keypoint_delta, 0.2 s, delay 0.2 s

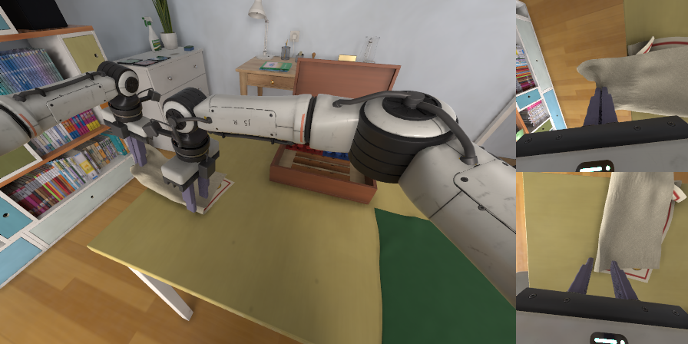R -159 396 331, -16 99 7, 42 0 91, 40. L -372 386 483, -24 97 9, 91 25 -33, 2. Base. Head 0 42. Camera 432, 0 67 74, 100 0 0

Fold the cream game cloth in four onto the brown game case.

R499507500 L500500500496499502504501499 B500500500
